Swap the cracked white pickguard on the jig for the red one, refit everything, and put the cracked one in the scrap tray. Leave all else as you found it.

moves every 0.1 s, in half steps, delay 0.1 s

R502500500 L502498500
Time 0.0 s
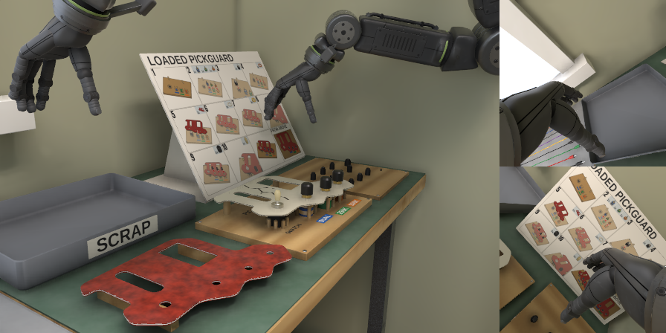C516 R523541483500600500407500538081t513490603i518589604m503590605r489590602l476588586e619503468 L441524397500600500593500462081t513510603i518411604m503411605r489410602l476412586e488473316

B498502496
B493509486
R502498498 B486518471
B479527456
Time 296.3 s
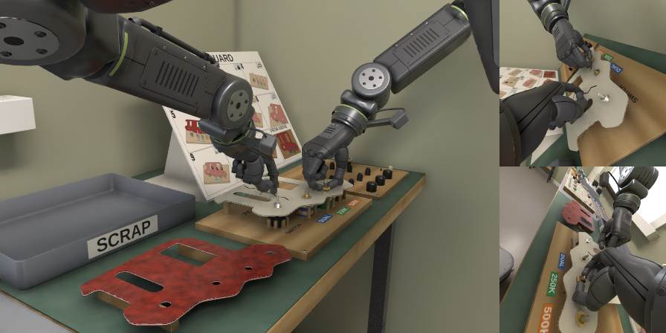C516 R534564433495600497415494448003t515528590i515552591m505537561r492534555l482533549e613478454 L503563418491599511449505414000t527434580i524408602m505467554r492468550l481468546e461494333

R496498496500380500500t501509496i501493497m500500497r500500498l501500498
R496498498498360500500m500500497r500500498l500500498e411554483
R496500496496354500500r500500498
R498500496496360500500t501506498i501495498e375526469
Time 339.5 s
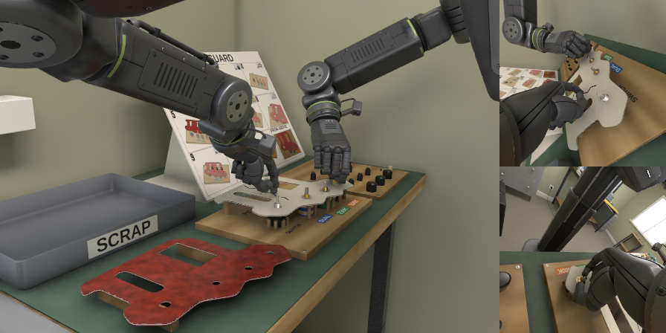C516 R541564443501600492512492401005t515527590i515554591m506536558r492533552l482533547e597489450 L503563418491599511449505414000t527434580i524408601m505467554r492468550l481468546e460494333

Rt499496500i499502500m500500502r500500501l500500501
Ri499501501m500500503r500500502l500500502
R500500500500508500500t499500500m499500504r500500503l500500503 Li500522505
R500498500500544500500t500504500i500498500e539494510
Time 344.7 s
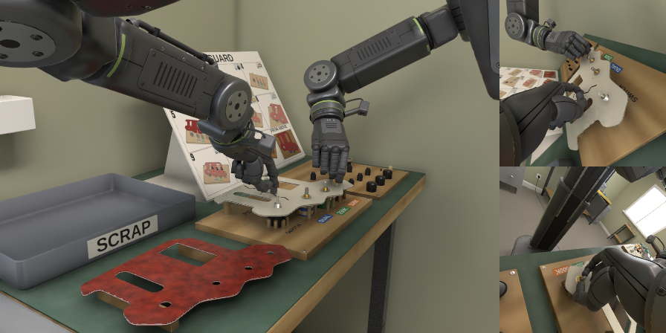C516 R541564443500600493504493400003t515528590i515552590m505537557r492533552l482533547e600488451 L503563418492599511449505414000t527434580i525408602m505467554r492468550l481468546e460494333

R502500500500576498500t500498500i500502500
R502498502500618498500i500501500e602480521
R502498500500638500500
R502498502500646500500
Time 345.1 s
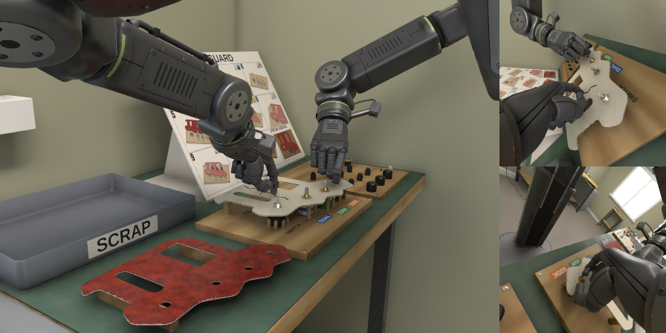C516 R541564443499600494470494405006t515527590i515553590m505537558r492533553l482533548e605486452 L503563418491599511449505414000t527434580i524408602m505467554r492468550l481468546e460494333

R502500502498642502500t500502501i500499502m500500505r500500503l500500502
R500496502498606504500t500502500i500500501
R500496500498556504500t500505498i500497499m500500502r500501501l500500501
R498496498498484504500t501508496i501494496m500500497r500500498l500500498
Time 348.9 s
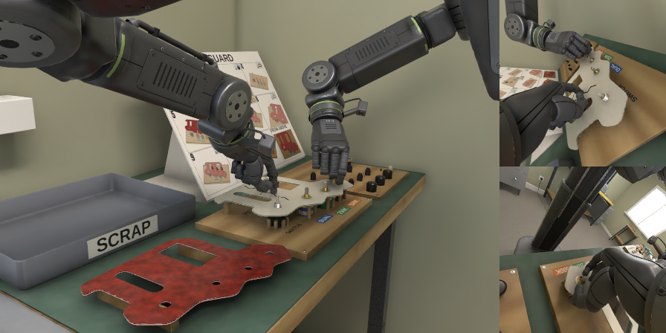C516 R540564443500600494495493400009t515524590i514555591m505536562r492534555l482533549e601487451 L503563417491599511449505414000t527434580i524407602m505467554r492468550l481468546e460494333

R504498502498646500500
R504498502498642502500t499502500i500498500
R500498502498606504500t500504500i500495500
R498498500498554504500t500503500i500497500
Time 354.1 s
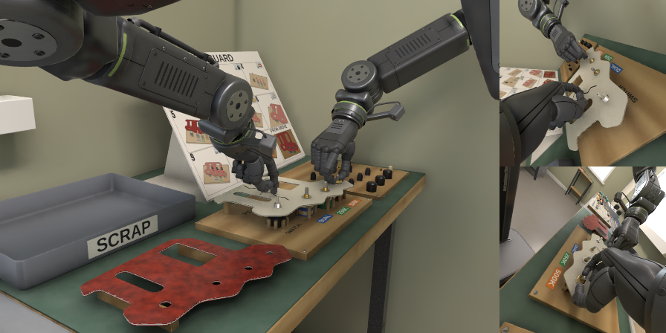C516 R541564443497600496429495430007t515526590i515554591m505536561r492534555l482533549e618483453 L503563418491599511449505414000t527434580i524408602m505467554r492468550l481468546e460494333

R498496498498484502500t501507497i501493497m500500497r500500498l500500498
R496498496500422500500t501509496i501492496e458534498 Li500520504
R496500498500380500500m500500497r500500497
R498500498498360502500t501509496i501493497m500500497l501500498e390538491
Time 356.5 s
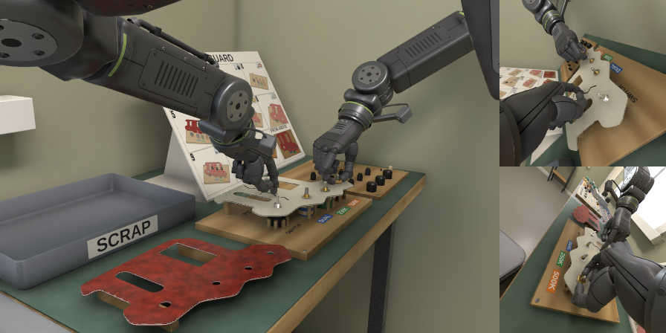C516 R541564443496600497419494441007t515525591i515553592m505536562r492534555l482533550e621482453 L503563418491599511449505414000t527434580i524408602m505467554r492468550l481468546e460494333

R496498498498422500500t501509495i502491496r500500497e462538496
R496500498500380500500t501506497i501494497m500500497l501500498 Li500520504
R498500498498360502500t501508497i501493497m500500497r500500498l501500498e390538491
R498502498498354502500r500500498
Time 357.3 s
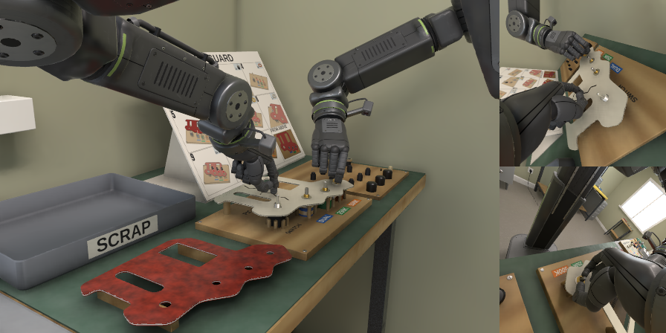C516 R541564443499600493500493400003t515528590i515551590m506536557r492533551l483533546e600488451 L503563418491599511449505414000t527434580i524408602m505467554r492468550l481468546e460494333

R502500502500576498500i500502500
R502498502500618498500e609480519
R502498502500638500500
R502498502500648500500t500499500i500501500m500500502r500500501l500500501e622466511
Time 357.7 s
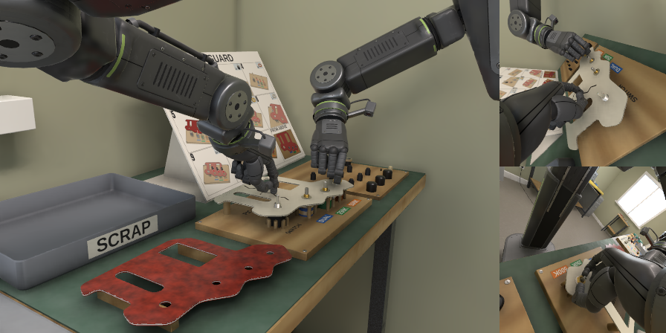C516 R541564443499600494479493403006t514526590i515553590m506536558r492533552l482533547e605487452 L503563418492599511449505414000t527434580i524408602m505467554r492468550l481468546e460494333

R502498502498642502500t500502500i500499501m500500505r499500503l500500503e598454506
R502498502498606504500i500500501
R500496500498556504500t500506499i500496499m500500501r500501500l500500501
R498498498498484502500t501508497i501493497m500500497r500500497l500500498
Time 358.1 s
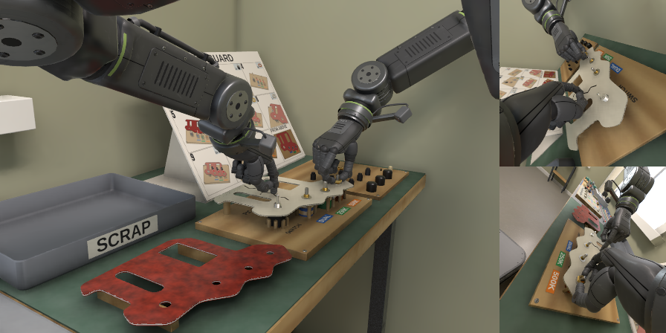C516 R541564443496600496419494441005t514527590i515553591m506536562r492533555l482533550e621481453 L503563418491599511449505414000t527434580i524408602m505467554r492468550l481468546e460494333

R496498498500422500500t501508496i501493496e458534498
R496498498500380500500t501508496i501493497m500500497r500500498l501500498 Li500520505
R498498498498362502500m500500497r500500498l501500498e392536491
R498500498498354502500r500500498
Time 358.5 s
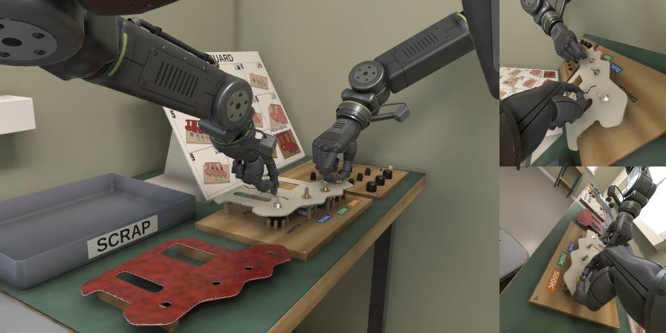C516 R541564443496600496434494425002t515529590i515551590m506536559r492533552l482533548e618484453 L503563418491599511449505414000t527434580i524408602m505467554r492468550l481468546e460494333

R500500496498360502500t501506497i501494498e370516478
R500500496498396500500t500502499i500498499m500500501r500500501l500500501 Li500519504
R500500498498446498500t500499500i500501500
R500500500500516498500t500499500e508494503
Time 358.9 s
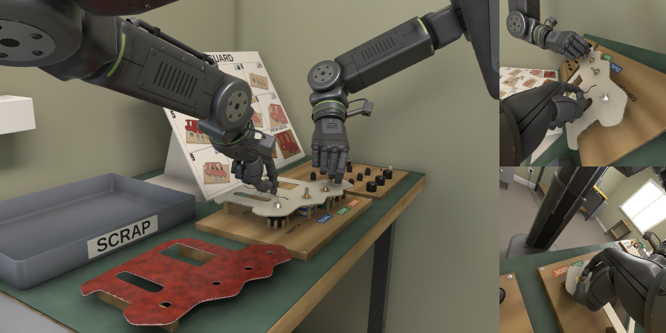C516 R541564443499600493500493400002t515529590i515551590m506536557r492533551l482533546e600488451 L503563418491599511449505414000t527434580i524407602m505467554r492468550l481468546e460494333

R502500502500576498500t500498500i500502500
R502498502500618500500e604480521 Li500520504
R502498502500640500500
R504498502500648500500
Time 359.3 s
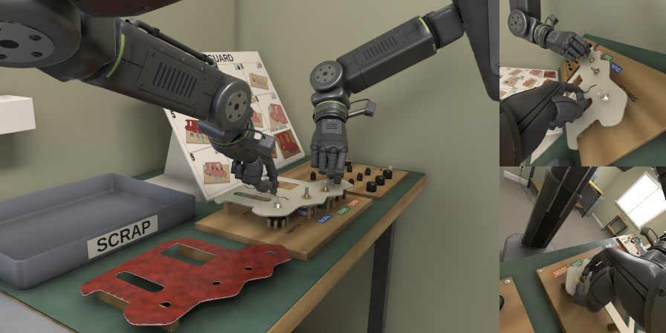C516 R541564443499600493479493403006t514526590i515553590m506536558r492533552l482533547e605487452 L503563418492599511449505414000t527434580i524407602m505467554r492468550l481468546e460494333

R504500502498642502500t500503500i500499501m500500505r500500504l500500503
R502498502498606504500r500500503
R500496500498556504500t501506498i501496499m500500502r500501501l500500501
R498496498498484502500t501508496i501493496m500500497r500500498l500500498
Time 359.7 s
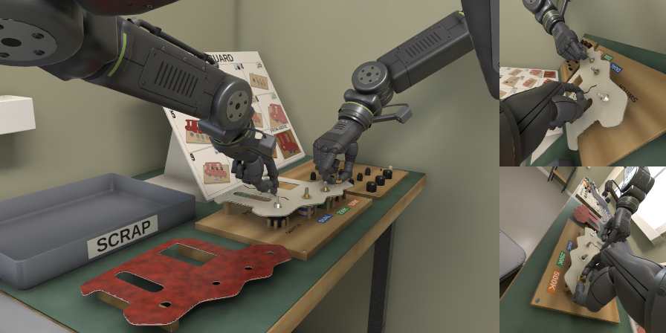C516 R541565443496600496419494441004t514528590i515553591m506536562r492533555l482533550e621482453 L503563418491599511449505414000t527434580i524408602m505467554r492468550l481468546e460494333

R496496498500422500500t501508496i501493496m500500497
R496498498500380500500t501508496i501493497m500500497r500500498l501500498e424548494
R496498498498362502500m500500497r500500498l501501498
R498500498498354502500t501508496r500500498e371526485
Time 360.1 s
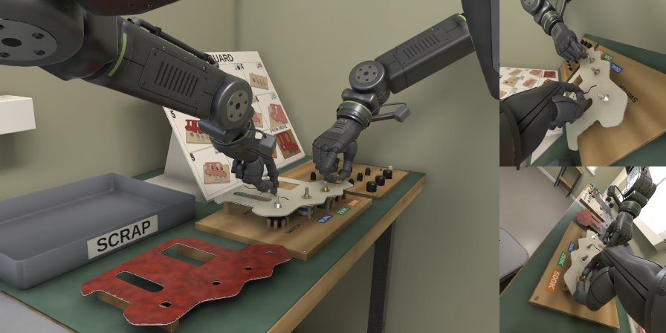C516 R541564443496600495434494425002t515529590i515551590m506536559r492533553l482533548e618485453 L503563418491599511449505414000t527434580i524408602m505467554r492468550l481468546e460494333

R498500496498360502500t501506497i501494498l500500499e361512480
R500500496498394500500t500502499i500498499m500500501r500500501l500499500
R500500498498444500500t500499500i500501500l500499501
R500500500500516498500t500499500
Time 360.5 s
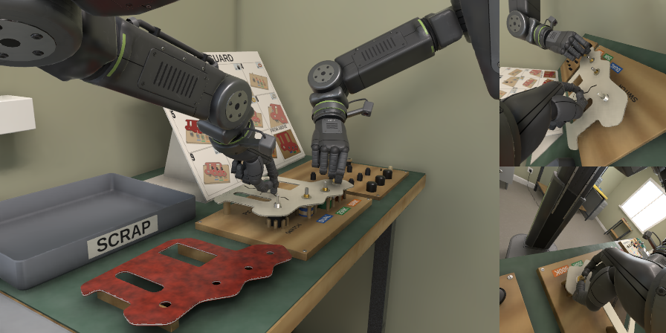C516 R541564443499600493500493400002t515529590i515551591m506536557r492533551l482533546e600488451 L503563418491599511449505414000t527434580i525408602m505467554r492468550l481468546e460494333

R500500502500576498500t500498500i500502500m500500501e569490513
R502498502500618498500 Li499520504
R502498502500638500500e623474517
R504498502500648500500
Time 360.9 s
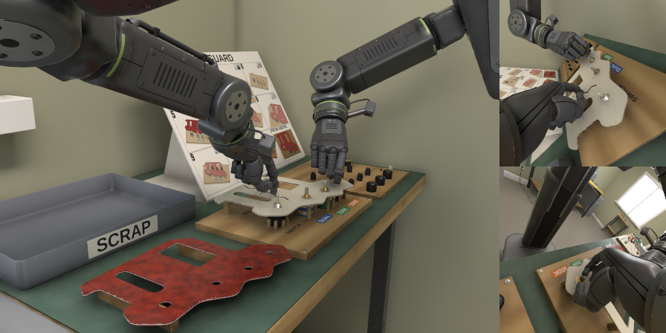C516 R541564443499600494479494402005t515527590i515553591m506536558r492533552l482533547e605487452 L503563418491599511449505414000t527434580i525408602m505467554r492468550l481468546e460494333

R502498502498642502500t500502501i500499501m500500504r500500503l500500503e600452506
R502498502498606504500t500502500
R500496500498556504500t500505498i500496499m500500501r500501501l500500501
R498496498498484502500t501508496i501493497m500500498r500500498l500500498
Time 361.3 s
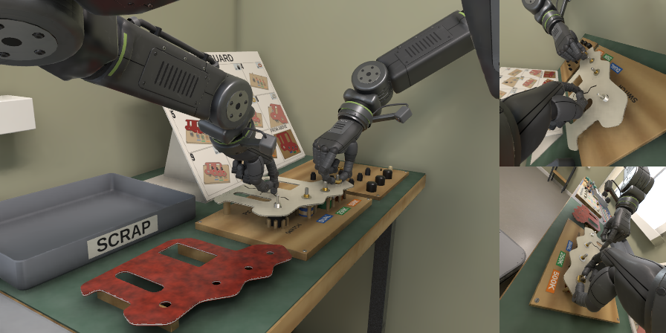C516 R541564443496600496423495436005t515527590i515553591m506536560r492533554l482533549e621481453 L503563418491599511449505414000t527434580i524408602m505467554r492468550l481468546e460494333

R496496496500422500500t501509496i501493496m500500497l501500498e460534498
R496498498500380500500i501493497m500500497r500500498l501500498
R498498498498362502500t501509496m500500497r500500498l501500498e392536491
R498500498498354502500r500500498
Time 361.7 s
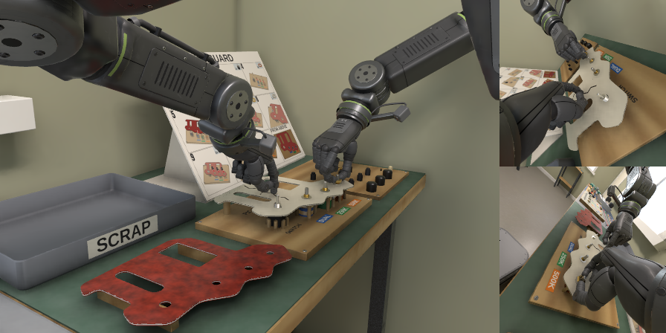C516 R541564443496600496434494425002t515529590i515551590m506536559r492533553l483533547e618484453 L503563418491599511449505414000t527434580i524408602m505467554r492468550l481468546e460494333

R500500496498360502500t501507497i501494498e368512478
R500500496498396500500t500502499i500498499m500500501r500500501
R500500498498446498500t500499500i500501500l500500501
R500500500500516498500t500498500
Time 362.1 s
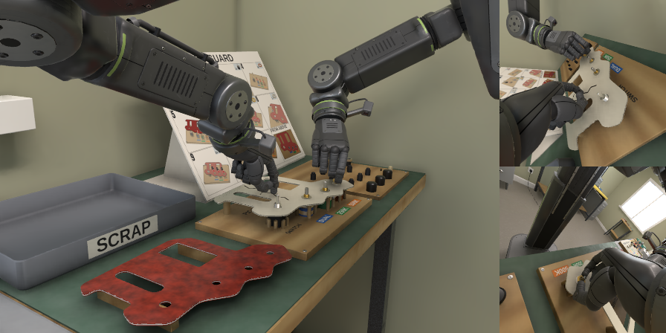C516 R541564443499600493500493400002t515529590i515551591m506536557r492533551l483533546e600487451 L503563418491599511449505414000t527434580i524408602m505467554r492468550l481468546e460494333

R502500502500576498500t500498500i500502500e567490515
R502500502500618500500 Li500520505
R502498502500638500500e623474517
R502498502500646500500
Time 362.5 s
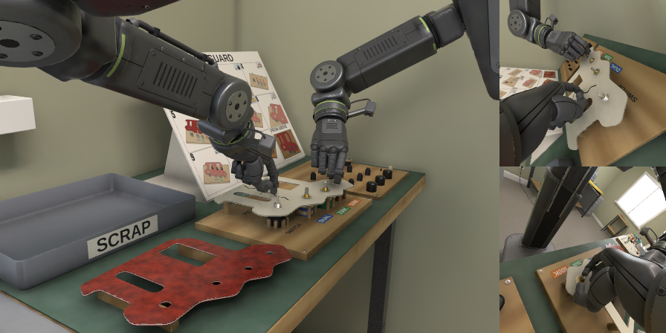C516 R541564443499600493487493401005t514527590i515553591m506536558r492533552l483533547e605487452 L503563418492599511449505414000t527434580i524407602m505467554r492468550l481468546e460494333

R502498502498642502500i500498501m499500505r499500503l500500503
R502498502498606504500t501502500i500499500
R500498500498556504500t501506498i501496498m500501502r500501501l500500501
R498496498498484502500t501510496i501493496m500500497r500500498l500500498
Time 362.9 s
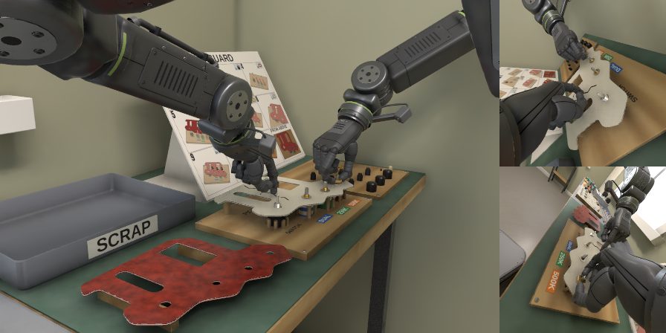C516 R541564443496600496419494441005t514527590i515553592m505536561r492533554l482533549e621481453 L503563418491599511449505414000t527434580i524408602m505467554r492468550l481468546e460494333

R498498496500424500500t501509496i501492497m500500497
R496498498500382500500i501494498m500500497r500500498l501500498e422546496
R498500498498362502500t501508496m500500497r500500498l501501498 Li500520504
R498500498498354502500t501509496i501493497r500500498e371528485
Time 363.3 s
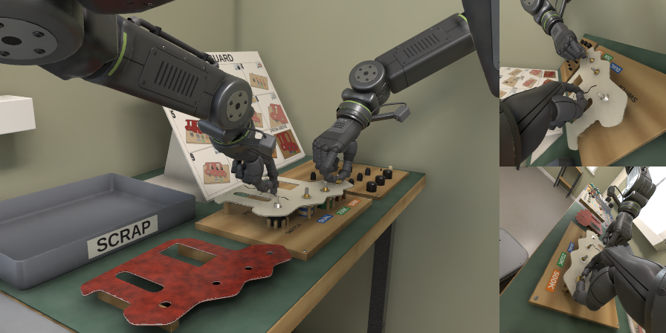C516 R541564443496600495434494425002t515529590i515551590m505536559r492533553l482533547e618485453 L503563418491599511449505414000t527434580i524408602m505467554r492468550l481468546e460494333

R500500496498358502500t501506497i501494498l500500499e368514478
R500500496498396500500t500502499i500498499m500500501r500500501l500499500
R500502498t500499500i500501500l500499501
R502502500500474498500t500499500
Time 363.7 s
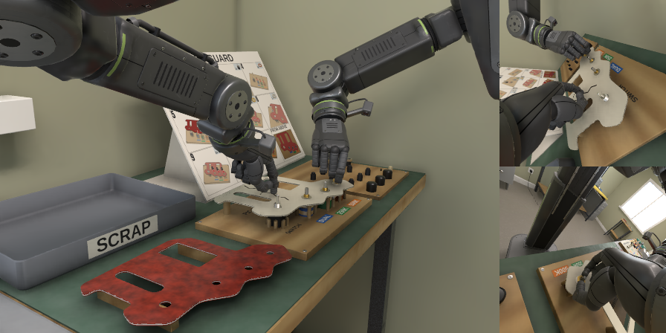C516 R541564443499600493493493400001t515530590i515551591m505536556r492533551l482533546e600488451 L503563418491599511449505414000t527434580i524408602m505467554r492468550l481468546e460494333

R502502500t500498500i500502500m500500501 Li499520504
Rt500498500i500503500
Rt500497500i500504500
Ri500502500
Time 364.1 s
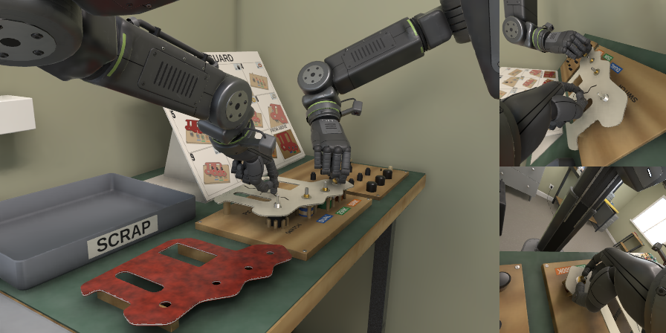C516 R541564443501600492511492401005t515527590i515554591m505536558r492533552l482533547e597488450 L503563418491599511449505414000t527434580i524408602m505467554r492468550l481468546e460494333

Rt500497500m500500502r500500501l500500501
R500500500500506500500t500499500i500499501m500500504r500500503l500500503
R500498500500544500500r500500502l500500502e539494510
R500498502500586500500
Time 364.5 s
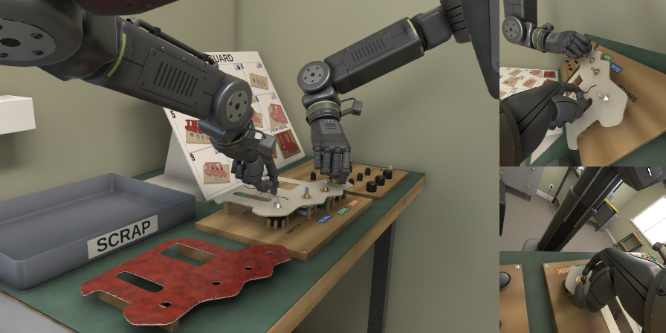C516 R541564443501600493510493401009t515524590i515555591m505536561r492533554l482532549e597488450 L503563418491599511449505414000t527434580i524408602m505467554r492468550l481468546e460494333

R500498502500622500500r500501501l500500501e608482521
R502498500500640500500
R502498502498646500500e615464512
R502498502498642502500t500502500i500497500
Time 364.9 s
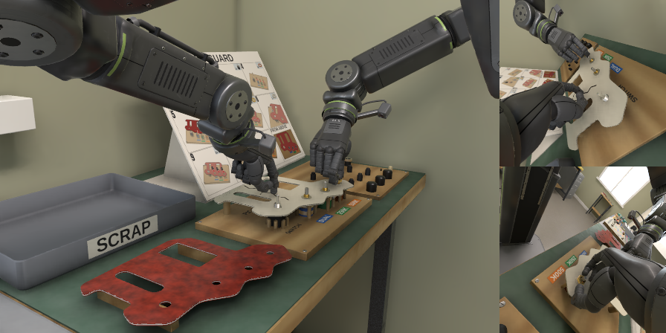C516 R541564443498600495452495412009t515524590i515555592m505536562r492534555l482532550e610486453 L503563418491599511449505414000t527434580i524408602m505467554r492468550l481468546e460494333

R502498502498606504500t500504500i500495500 Li500520504
R500498500498556504500
R498498498498482502500t500499500i500499499e500512498
R498498496498422502500t501502499i501496498m500500499r500500499l500500499
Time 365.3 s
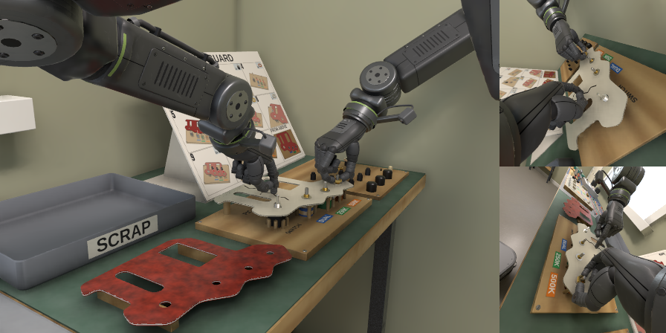C516 R541564443494600496415493448004t515527590i515552592m505536562r492534555l482532550e622480453 L503563418491599511449505414000t527434580i524408602m505467554r492468550l481468546e460494333

R498498498500380500500t501506497i502493496m500500497r500500497l501500498e420542496
R498498498498362502500t501508496i502492496
R498498498498354502500t500508497i501492496m500500497l501501498e369526484
R500500498498360502500t500505498i500494497r500500499l500500499
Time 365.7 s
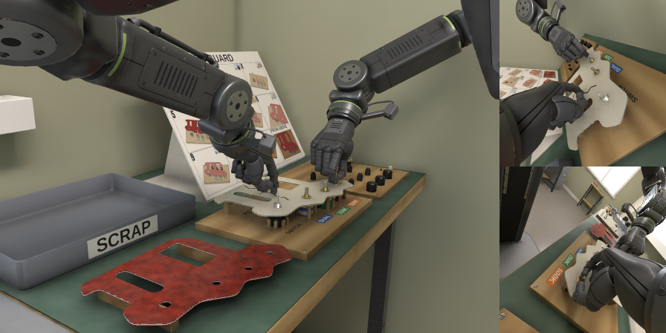C516 R541564443497600494458494410002t515528589i516551591m505536559r492534553l483533548e614486453 L503563418491599511449505414000t527434580i524408602m505467554r492468550l481468546e460494333

R500500498498396500500t500501499i500498499m500500501e396504479
R500500498498446500500t501499500i501501500r500500501l500499501
R500500500500518498500t500498500i500502500l500500501
R500498502500578498500t500498500i500502500e569488515
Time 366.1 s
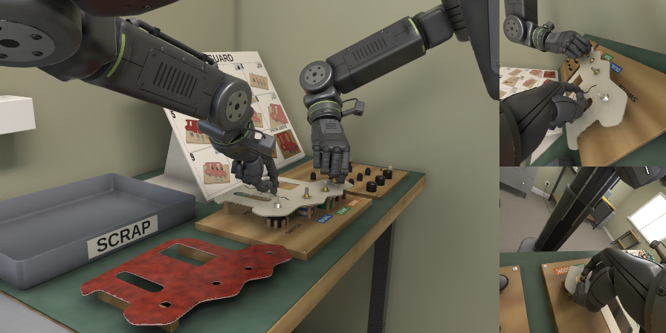C516 R541564442500600492508492401004t515527589i516551591m505536560r492534553l482532548e598488450 L503563418492599511449505414000t527434580i524407602m505467554r492468550l481468546e460494333

R502498502500620498500
R502496502500638500500e625474517
R502498502500646500500t500499501i500502501m500500501r500500501l500500501
R502498502498642502500t500502501i500498501m500500503r500500502l500500502 Li500521504
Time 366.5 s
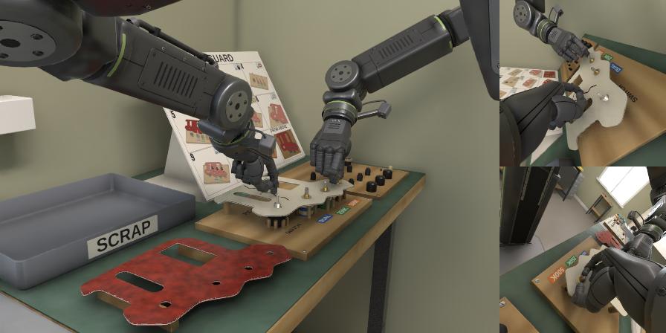C516 R541564443498600494461494408006t515526589i516553591m505536560r492534553l482533548e610486453 L503563418491599511449505414000t527434580i524408602m505467554r492468550l481468546e460494333

R502498502498606504500t500500501i500499500
R500496500498556504500t500504499i500495498m500501500r499500500l500501500
R498496498498484502500t500501500i500499499m500501500r500500501
R498498496500424500500t500502499i500496499r500500499
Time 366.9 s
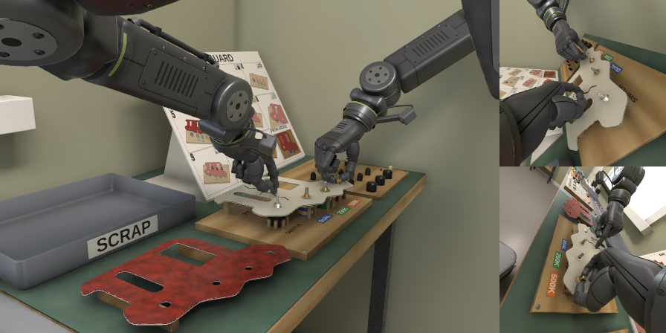C516 R541564443495600496415494447005t515527590i515552591m505536562r492534555l482533550e622481453 L503563418491599511449505414000t527434580i524408602m505467554r492468550l481468546e460494333

R498500498500382500500t501506498i501494498m500500498r500500498l500500498e426548494
R498500498498362502500t500508496i501492496
R498500498498354502500m500500497r500500498l501500498e371528485
R498500496496360502500t500506498i501493497e366514478
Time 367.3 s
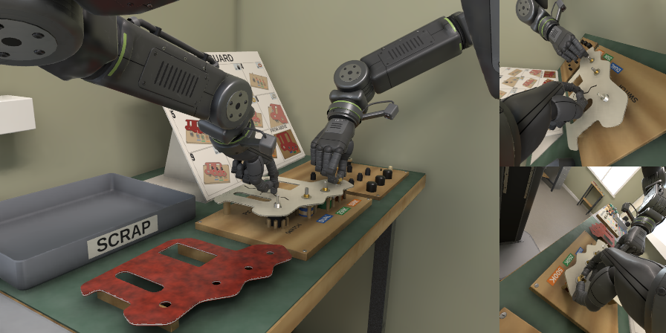C516 R541564443497600495458494410002t515529589i515551591m505537560r492534553l482533548e614487453 L503563418491599511449505414000t527434580i524408602m505467554r492468550l481468546e460494333

R498498498498396500500t501501500i501498500m500500501r500501500l500500501
R500496498498446498500t501499500i500501500r500500501 Li499520505
R500498500500518498500t501498500i500501500
R502498502500578498500t500498500i500502499e569488515
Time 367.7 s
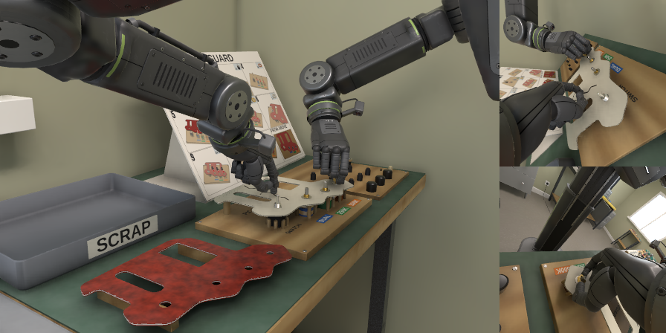C516 R541564443500600492507492401004t515528590i515551592m505537560r492534553l482533548e598488450 L503563418492599511449505414000t527434580i524408602m505467554r492468550l481468546e460494333

R502498502500620500500
R504498502500638500500t500499500i500501500e625472517
R502498502500646500500i500501500m500500501r500500501
R502498502498642502500t500502501i500498501m500500502r500500502l500499502e596456506 Li500520504
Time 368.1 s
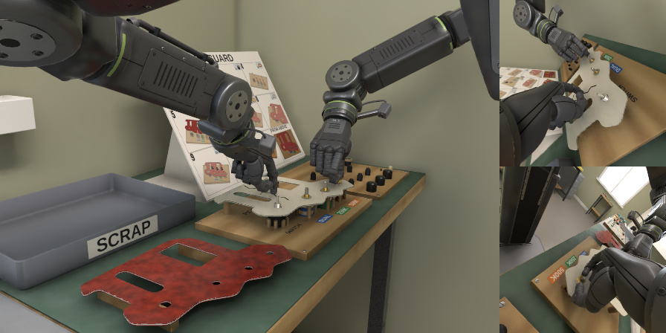C516 R541564443497600495453494412007t515526590i515553591m505537560r492534554l482533548e610486453 L503563418491599511449505414000t527434580i524408602m505467554r492468550l481468546e460494333

R502498502498606504500t500501500i500499500
R500498500498556504500t500505498i500496498m500500499r500500499l501500500 Li500519504
R500498498498484502500t499500500i499499500m500500501r500500501l501500500
R498498496498424500500t500502499i500497499m500500499r499500500e460534498
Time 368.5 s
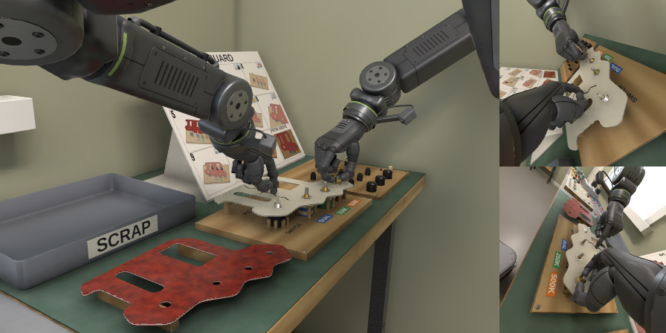C516 R541564443494600496415493448004t515528589i515552591m505537561r492534555l482533550e622480453 L503563418491599511449505414000t527434580i524408602m505467554r492468550l481468546e460494333

R496498498498382500500t500505498i501494498m500500498r500500498l500500498
R496498500498362502500t501508497i502491496e390536491
R498498498498354502500m500500497
R498500496498360502500t501506498i501494498r500500499e366516478
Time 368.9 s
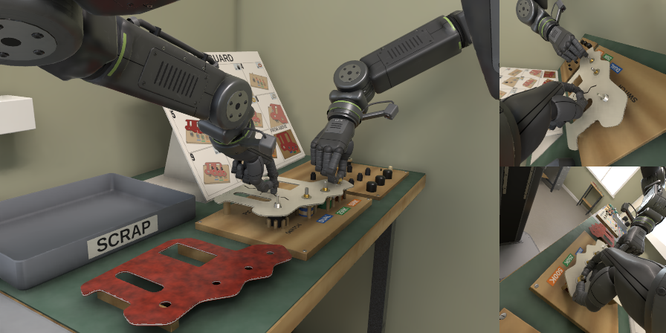C516 R541564443497600494457494410002t515528589i516550591m505537560r492534553l482533548e614486453 L503563418491599511449505414000t527434580i524408602m505467554r492468550l481468546e460494333

R500500496498396500500t500502499i500498499m500500501r499500500 Li500519503
Rt500499500i499501500r500500501l500500501
Rt500498500i500502500
Rt500498500i500502499 Li500520504
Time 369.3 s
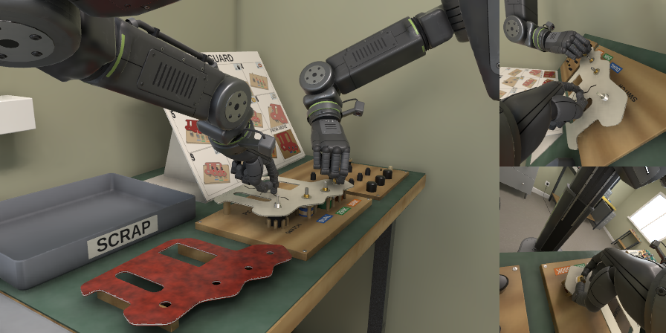C516 R541564442500600492509492401004t515527590i515552591m505537560r492534553l482533548e598488450 L503563418492599511449505414000t527434580i524407601m505467554r492468550l481468546e460494333

Rt500497500i500502500 Li500521504
Rt499497500i499503500
Ri499503500m500500501r500500501 Li499521504
Rt499498500m500500502l500500501
